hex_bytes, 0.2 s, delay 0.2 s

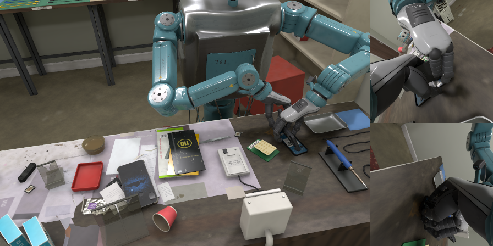R 298 620 717, 16 88 -45, 95 -1 32, 19, tips 15 24 124, 15 71 125, 7 45 63. L 310 631 689, -2 100 -1, 95 2 32, 45, tips 16 -19 124, 19 -79 125, 3 -79 125. Base. Camera 646, -3 63 77, 100 5 0

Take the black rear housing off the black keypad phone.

7E57FC7CF800800800FFF800800800800800800800800800800800800800800800AF7800800800800800800800800800800800800
